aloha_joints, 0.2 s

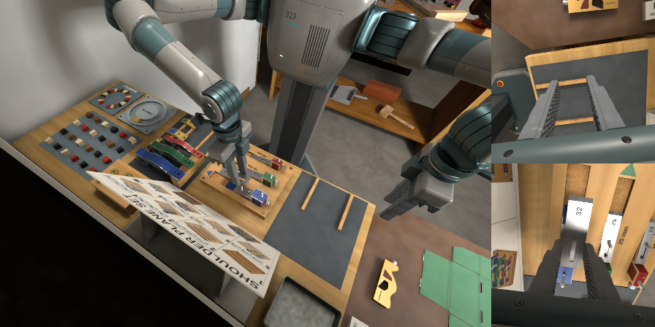R joints 102 17 -108 101 -80 64 -8, 568 31 92, -1 18 -98, -100 2 1, 31. L joints 110 70 -103 118 -82 92 -44, 492 408 168, 0 0 -100, 100 -2 0, 40. Torso joints 730. Base. Camera 870 211 649, -51 -28 -81, -51 86 3
[1.916, 1.228, -1.799, 2.068, -1.425, 1.599, -0.759, 0.31, 1.772, 0.297, -1.881, 1.764, -1.390, 1.109, -0.148, 0.24, 0.730, 0.000, 0.000, 0.000]

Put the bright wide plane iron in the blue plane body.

[1.917, 1.228, -1.799, 2.069, -1.424, 1.600, -0.758, 0.31, 1.741, 0.270, -1.880, 1.725, -1.409, 1.078, -0.155, 0.01, 0.730, 0.000, 0.000, 0.000]
